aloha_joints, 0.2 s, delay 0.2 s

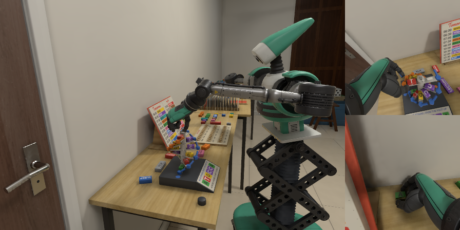R joints 100 70 -121 86 -135 22 -72, 619 -431 16, 36 39 -85, 73 -68 0, 17, tips 15 24 124, 16 69 125, 6 43 74, -10 40 66, -21 39 59. L joints 126 76 -110 97 109 -53 17, 558 315 238, -4 -39 -92, -99 12 0, 18, tips 14 -24 125, 15 -70 126, 7 -44 74, -10 -40 66, -22 -39 60. Torso joints 212. Base. Camera 532 1167 519, 6 -97 -25, -100 -5 -4
[2.195, 1.334, -1.922, 1.691, 1.897, -0.933, 0.298, 0.19, 0.014, -0.024, 0.125, 0.015, -0.070, 0.126, 0.007, -0.044, 0.074, -0.010, -0.040, 0.066, -0.022, -0.039, 0.060, 1.751, 1.230, -2.107, 1.495, -2.365, 0.379, -1.260, 0.18, 0.015, 0.024, 0.124, 0.016, 0.069, 0.125, 0.006, 0.043, 0.074, -0.010, 0.040, 0.066, -0.021, 0.039, 0.059, 0.212, 0.000, 0.000, 0.000]

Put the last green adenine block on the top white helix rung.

[2.206, 1.488, -1.879, 1.724, 1.876, -1.060, 0.100, 0.19, 0.015, -0.024, 0.125, 0.014, -0.070, 0.126, 0.007, -0.044, 0.075, -0.010, -0.040, 0.066, -0.021, -0.039, 0.059, 1.745, 1.228, -2.105, 1.495, -2.373, 0.379, -1.251, 0.07, 0.015, 0.031, 0.124, 0.016, 0.062, 0.125, 0.006, 0.043, 0.075, -0.011, 0.040, 0.066, -0.022, 0.040, 0.059, 0.212, 0.000, 0.000, 0.000]
